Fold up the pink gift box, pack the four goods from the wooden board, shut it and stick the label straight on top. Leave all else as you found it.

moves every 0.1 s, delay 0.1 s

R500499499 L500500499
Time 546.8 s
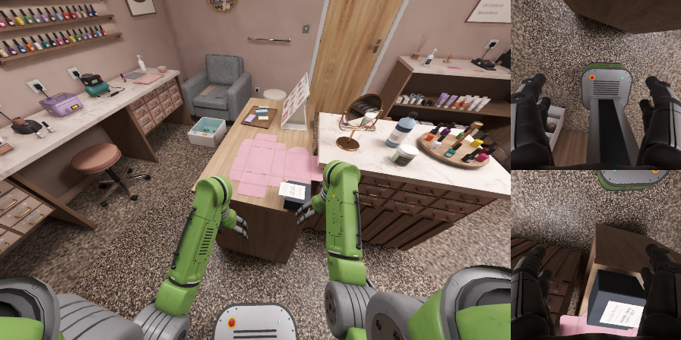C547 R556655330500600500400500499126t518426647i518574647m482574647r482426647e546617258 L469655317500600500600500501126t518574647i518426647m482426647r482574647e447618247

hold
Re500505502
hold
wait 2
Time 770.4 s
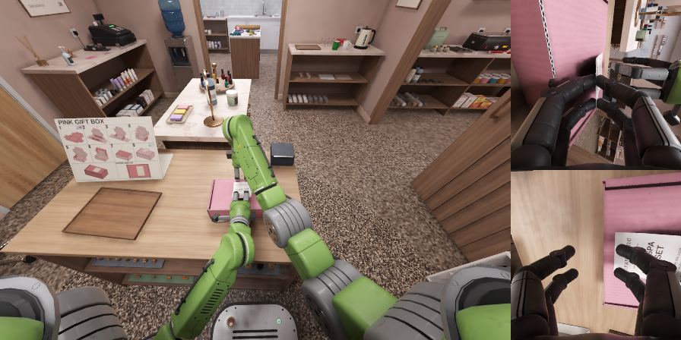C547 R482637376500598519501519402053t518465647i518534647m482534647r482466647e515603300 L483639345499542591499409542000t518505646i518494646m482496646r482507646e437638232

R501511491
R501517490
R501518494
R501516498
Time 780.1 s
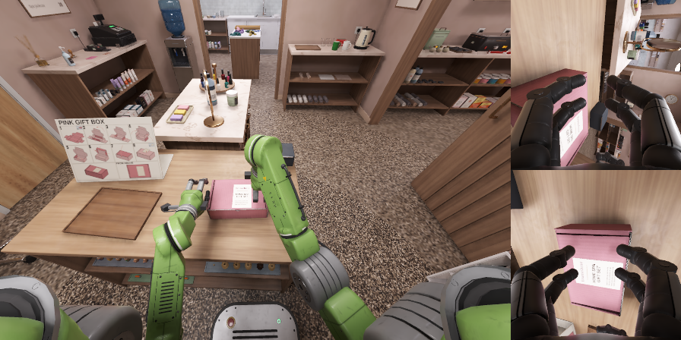C547 R503631348499596528502528404054t518465647i518535647m482535647r482466647e531611272 L445630349499542591499409542027t518521647i518479647m482479647r482521647e445637223

R551493497506500499500e517515488 Le500498500
R549493497506500499500
R546494497505501499500
R537495497504501499500
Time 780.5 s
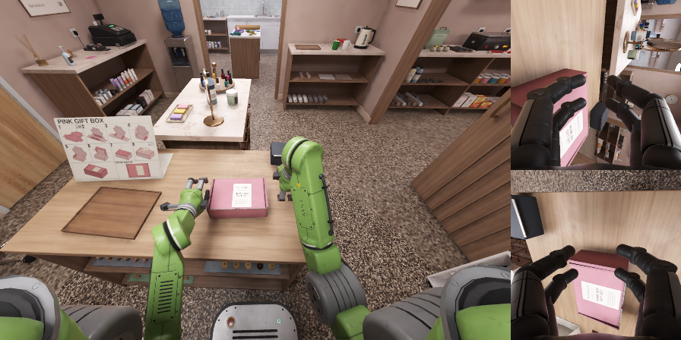C547 R524626348499593538502538407054t518465647i518535647m482535647r482466647e539616266 L445629349499543590499410543027t518521647i518479647m482479647r482521647e445635223

R525497498503500499500
R515498499502500499500
hold
R501500499
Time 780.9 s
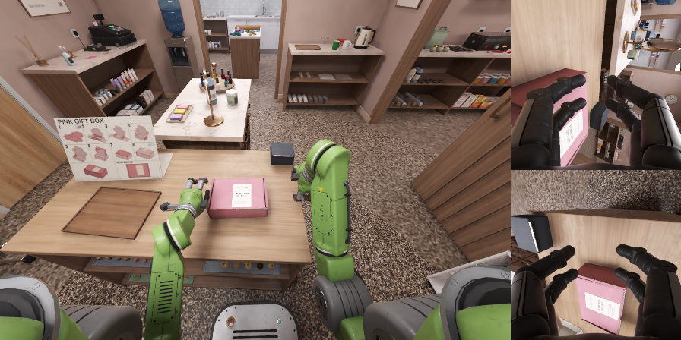C547 R536625347499591542502542409054t518465647i518535647m482535647r482466647e542618263 L445629349498542591499409542027t518521647i518479647m482479647r482521647e445635223

R500500499500500500500
hold
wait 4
R499500499
hold
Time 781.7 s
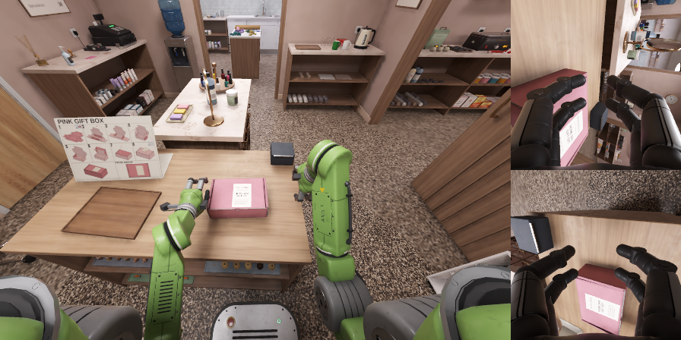C547 R537625347500591542502542409054t518465647i518535647m482535647r482466647e543618263 L445629349498543591499409542027t518521647i518479647m482479647r482521647e445635222

hold
hold
L497495500500498500500t500505500i500495500m500495500r500505500
L493489502500496500500t500510500i500490500m500490500r500511500
L487480504500494500500t500512500i500488500m500488500r500513500
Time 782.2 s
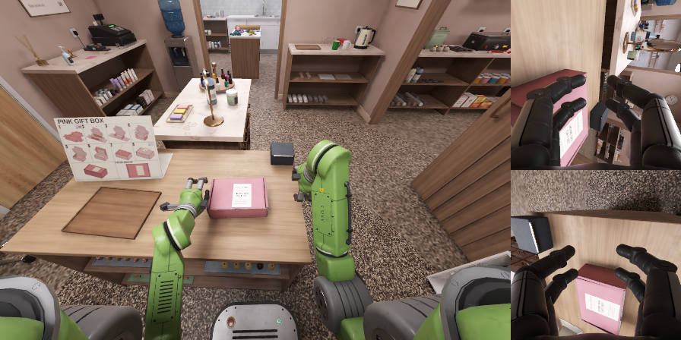C547 R536625347500591542502542409054t518465647i518535647m482535647r482466647e542618263 L445628349497543590498409542029t518522647i518478647m482478647r482522647e445635223

L482474506500491500500m500491500
L480470507500490500500
L481471507500490500500
L485477505500492500500
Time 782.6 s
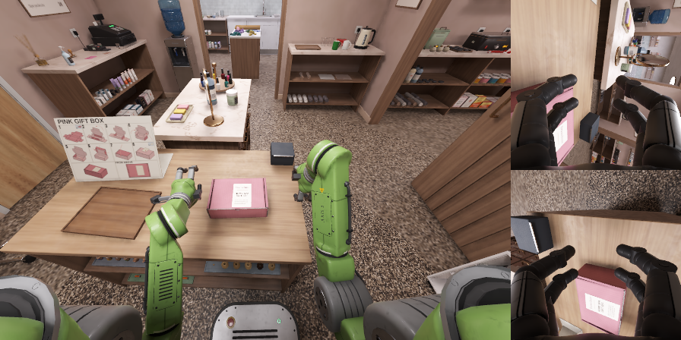C547 R536625347500591542502542409054t518465647i518535647m482535647r482466647e542618263 L438618352487543590493410542051t518534647i518467647m482467647r482534647e446634231

L491486502500495500500
L496493500
L499497499
hold
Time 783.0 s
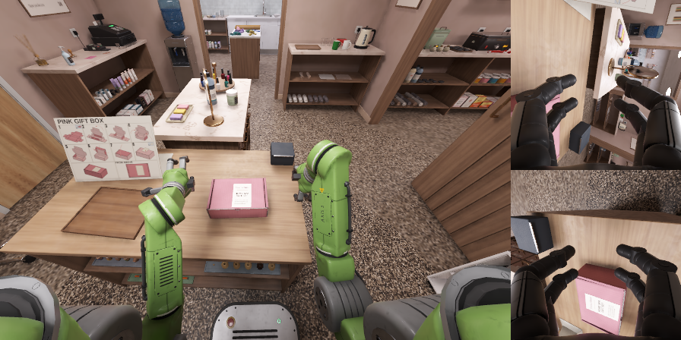C547 R536625347500591542502542409054t518465647i518535647m482535647r482466647e543618263 L433611353480543588490410541052t518534647i518466647m482466647r482535647e446632238

hold
L500500499
hold
hold
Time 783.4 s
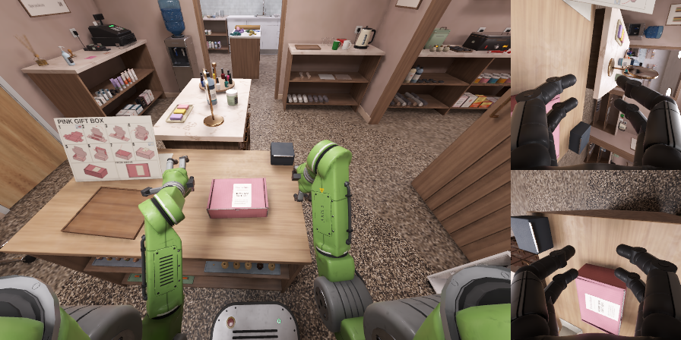C547 R536625347500591542502542409054t518465647i518535647m482535647r482466647e543618263 L433611353480543588490410541052t518534647i518466647m482466647r482535647e446632238

hold
hold
hold
hold
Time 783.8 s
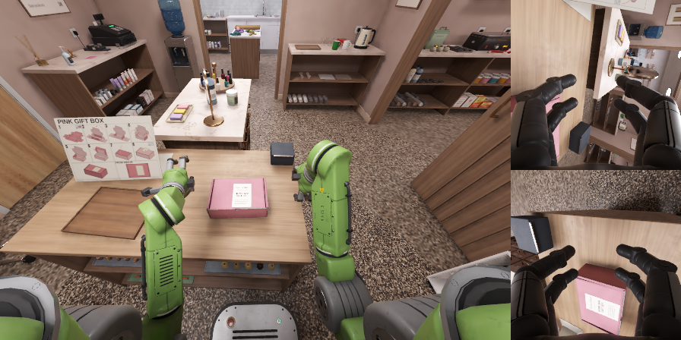C547 R536625347500591542502542409054t518465647i518535647m482535647r482466647e543618263 L433611353480543588490410541052t518534647i518466647m482466647r482535647e446632238

done
